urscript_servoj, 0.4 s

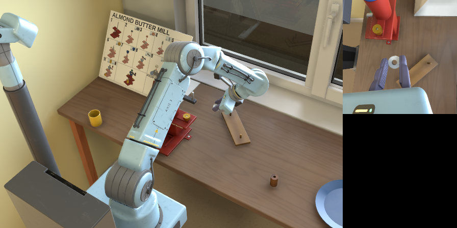R joints -8 53 -30 89 30 102 -6, 598 27 165, -15 69 -71, 97 26 5, 25. Torso joints 498. Camera -475 -620 1295, 56 46 -68, 58 -81 -7
servoj([-0.1373, 0.9236, -0.5307, 1.5559, 0.5290, 1.7761, -0.1041])
rq_move(166)
set_torso([0.498])

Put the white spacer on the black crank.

servoj([-0.2872, 0.7731, -0.5893, 1.5949, 0.5073, 1.8119, 0.0323])
rq_move(255)
